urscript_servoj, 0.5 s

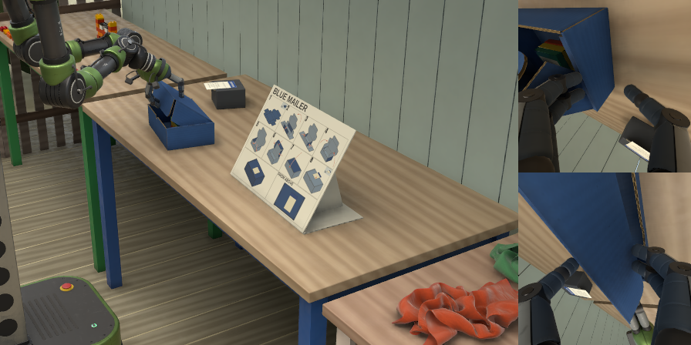R joints -38 1 98 -49 -63 -100, 531 17 138, 40 14 -91, -83 46 -30, 67, tips 0 -42 145, 12 42 147, -12 42 147. L joints 5 7 85 0 -66 -103, 584 179 79, 25 -60 -76, 37 78 -50, 52, tips 0 34 145, 12 -37 147, -12 -33 147. Torso joints 735. Base. Camera -511 -2223 995, 48 77 -42, 85 -53 0
servoj([-0.6690, 0.0100, 1.7172, -0.8602, -1.0933, -1.7410]) # right
rq_move(119) # right
set_thumb([0.000, -0.042, 0.145]) # right
set_index([0.012, 0.042, 0.147]) # right
set_middle([-0.012, 0.042, 0.147]) # right
servoj([0.0878, 0.1148, 1.4913, -0.0032, -1.1580, -1.8058]) # left
rq_move(150) # left
set_thumb([0.000, 0.034, 0.145]) # left
set_index([0.012, -0.037, 0.147]) # left
set_middle([-0.012, -0.033, 0.147]) # left
set_torso([0.735])
set_base([0.000, 0.000, 0.0000])

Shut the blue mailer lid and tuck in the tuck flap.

servoj([-0.7548, -0.0046, 1.6255, -1.0113, -1.0685, -1.5505]) # right
rq_move(143) # right
set_thumb([0.000, -0.041, 0.146]) # right
set_index([0.012, 0.041, 0.147]) # right
set_middle([-0.012, 0.040, 0.146]) # right
servoj([0.0733, 0.1079, 1.4808, -0.0316, -1.1369, -1.7886]) # left
rq_move(181) # left
set_index([0.012, -0.025, 0.147]) # left
set_torso([0.734])
set_base([0.000, 0.000, -0.0002])
